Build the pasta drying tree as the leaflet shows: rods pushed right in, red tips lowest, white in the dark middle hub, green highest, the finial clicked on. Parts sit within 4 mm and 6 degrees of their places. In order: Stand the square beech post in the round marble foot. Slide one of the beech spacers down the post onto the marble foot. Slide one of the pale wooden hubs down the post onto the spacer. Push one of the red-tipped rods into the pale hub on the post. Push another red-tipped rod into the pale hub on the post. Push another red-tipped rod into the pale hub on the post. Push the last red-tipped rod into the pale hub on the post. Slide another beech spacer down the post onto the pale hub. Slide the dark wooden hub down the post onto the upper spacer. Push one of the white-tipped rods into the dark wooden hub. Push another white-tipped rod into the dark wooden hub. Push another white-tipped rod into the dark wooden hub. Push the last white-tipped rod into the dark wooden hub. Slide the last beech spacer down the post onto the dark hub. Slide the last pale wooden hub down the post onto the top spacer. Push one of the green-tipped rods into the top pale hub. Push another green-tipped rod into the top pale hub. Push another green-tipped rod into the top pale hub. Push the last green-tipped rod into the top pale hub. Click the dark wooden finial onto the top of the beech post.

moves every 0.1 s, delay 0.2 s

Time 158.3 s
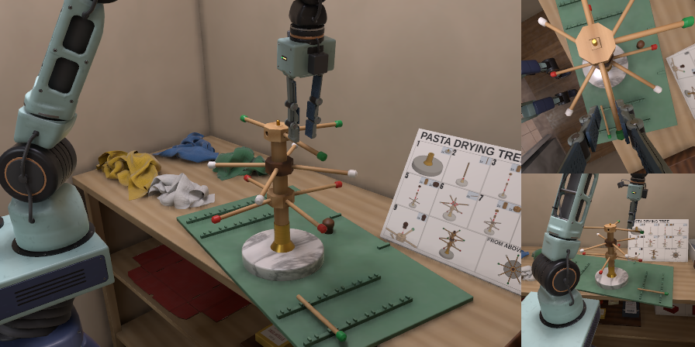C522 R517580501496599510587499549028e435500471

R510520444495500493500
R510533454495501494500
R509545465496501494500
R507554475496501494500
R504558485496501495500
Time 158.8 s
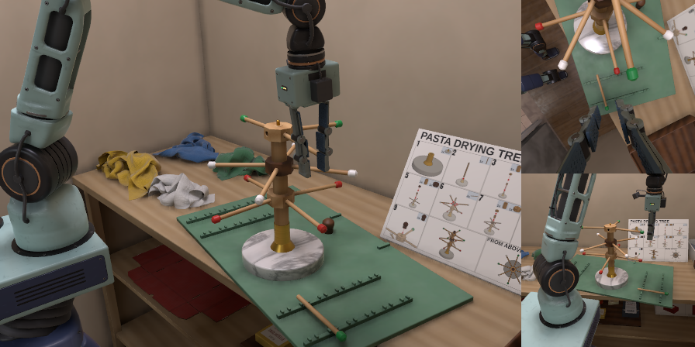C522 R521594474507600503587492548028e432498466

R501560492497500496500
R500561497497500496500
R498562499497501496500
R496562502498501497500
R496559504498500497500
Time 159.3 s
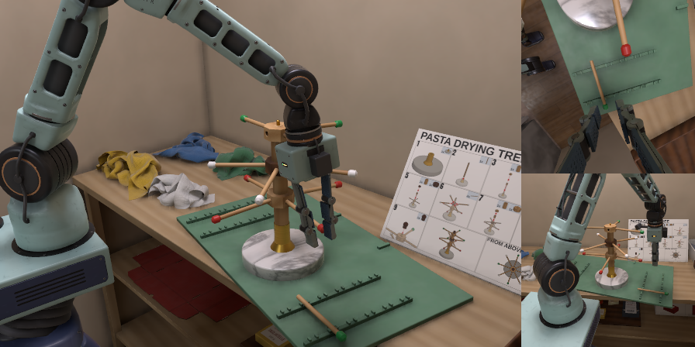C522 R521627469515599497587489548028e442503465

R495558505498500497500
R496547505
R498532503
R499518501500500499500
R500507500
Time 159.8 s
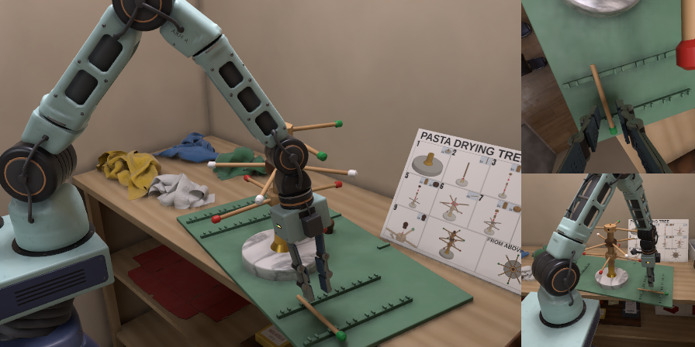C522 R520653470518598495587487548028e456513469

hold
hold
R500501500
R499511501
R499521501
R500523501
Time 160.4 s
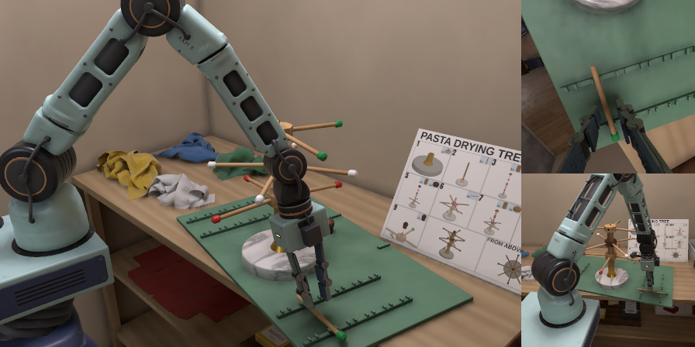C522 R520656470519598495587486548028e458515470

R500517500500500499472
R499509500
R499503500500500500500
hold
hold
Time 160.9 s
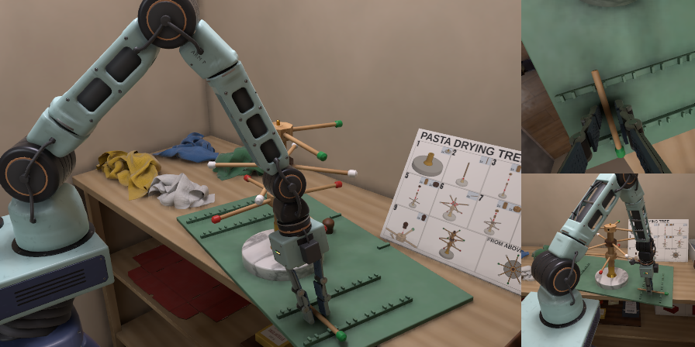C522 R519665470519598495587486548015e463520471

hold
R500498500
R500487500
R500473501
R499456503
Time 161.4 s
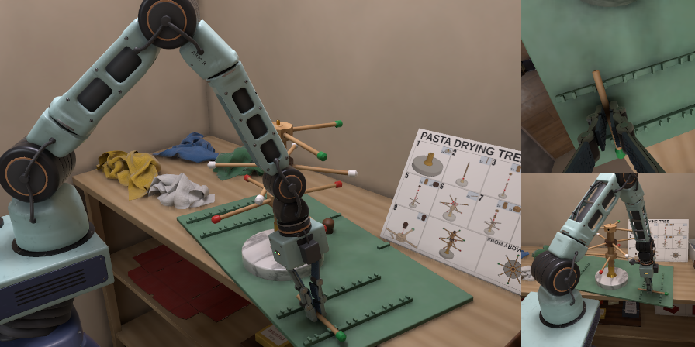C522 R519664470519598495587486548008e461518471

R497443505
R495437507500502501500
R494437508500505501500
R494436509500509501500
R492437511500513501500
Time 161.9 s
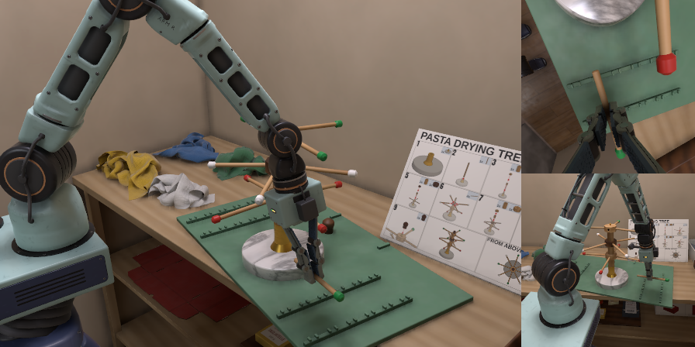C522 R518636473519598494588486546008e442503470

R490438512500515501500
R488438513500517501500
R485439515500520503500
R482442518500522504500
R477446523500526505500
